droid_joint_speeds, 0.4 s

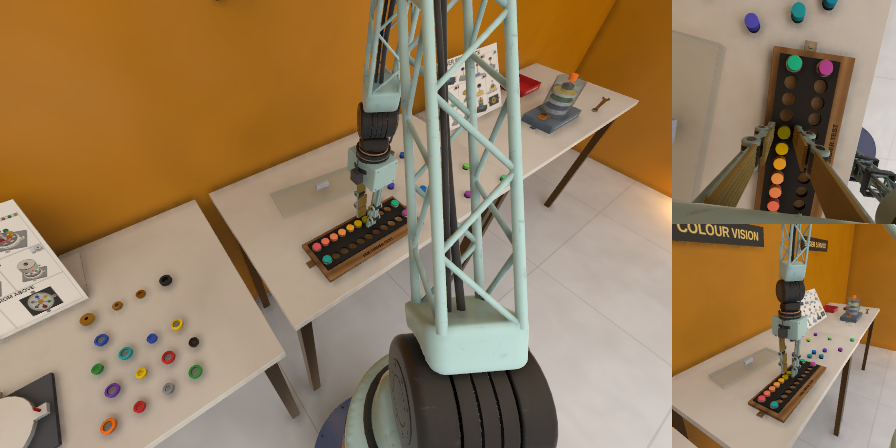R joints 31 42 128 0 10 -121, 537 -306 907, 0 0 -100, -100 0 0, 38. Torso joints 218. Camera 43 165 1645, 53 -38 -76, -58 -81 0

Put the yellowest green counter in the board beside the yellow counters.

[0.06, -0.08, -0.09, 0.00, 0.17, -0.07, 0.79, 0.000]
